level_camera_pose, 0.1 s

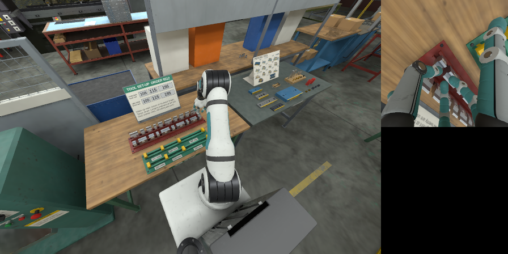R 81 762 748, 0 100 0, -88 0 -48, 20, tips 0 -20 144, 108 -35 134, 10 14 144, -10 13 144, -108 -35 134. Camera 877, 0 79 61, 100 0 0
R520690437500600500412500452020t500500500i500500500m500500500r500500500l500500500

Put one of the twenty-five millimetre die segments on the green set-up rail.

R520695439500600500412500452030t500497503i504499496m504505503r496505503l496499496
